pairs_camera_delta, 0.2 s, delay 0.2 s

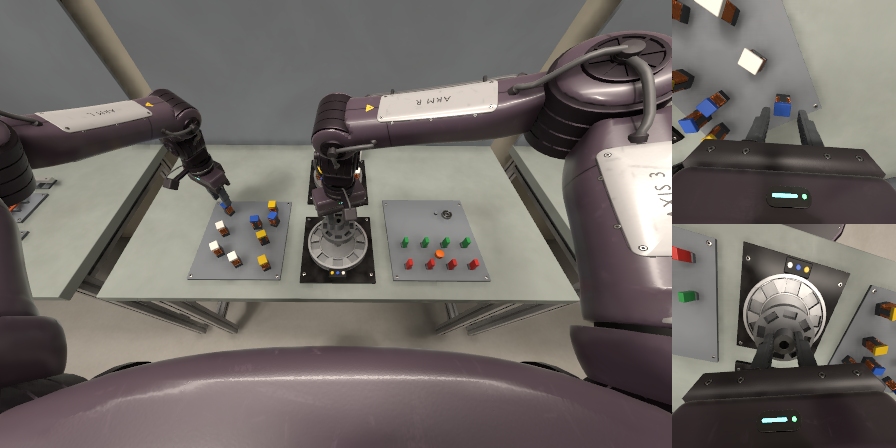R 6 -4 592, 1 57 82, -95 26 -18, 29. L -353 -78 704, 0 56 83, -85 -43 29, 39. Base. Head 0 55. Camera 609, 0 -56 -83

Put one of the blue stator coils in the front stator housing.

R: position x=+0 y=+6 z=+7 grip=-29 | L: position x=+2 y=+13 z=+15 rotation rx=-0.1 ry=+0.8 rz=+1.0 | base forward=+0 left=+0 turn_left=+0.0 | head pan=+0.1 tilt=+0.0
